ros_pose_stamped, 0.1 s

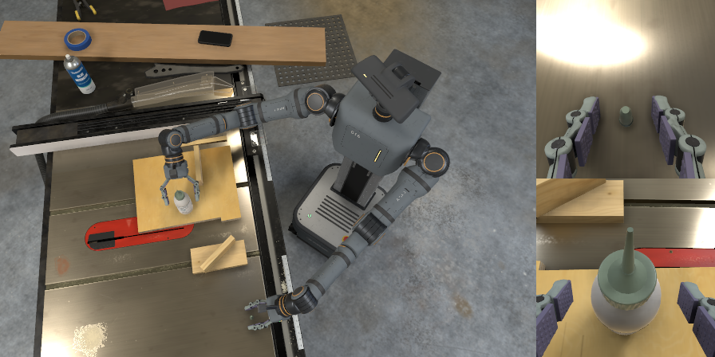R 620 -434 94, 53 52 -67, 70 -72 0, 95. L 788 -1 22, 54 -50 -68, -68 -73 0, 50. Camera 885 128 1460, -34 -24 -91, -58 81 0
right_pose: {position: {x: 0.6203, y: -0.4345, z: 0.0942}, orientation: {x: -0.847, y: -0.345, z: -0.374, w: 0.153}}
right_gripper: {position: 0.0948}
left_pose: {position: {x: 0.7881, y: -0.0010, z: 0.0222}, orientation: {x: 0.854, y: -0.335, z: 0.371, w: 0.146}}
left_gripper: {position: 0.0499}

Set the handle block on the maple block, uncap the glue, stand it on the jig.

right_pose: {position: {x: 0.6198, y: -0.4326, z: 0.0947}, orientation: {x: -0.847, y: -0.345, z: -0.374, w: 0.153}}
left_pose: {position: {x: 0.7881, y: -0.0009, z: 0.0225}, orientation: {x: 0.854, y: -0.335, z: 0.371, w: 0.146}}
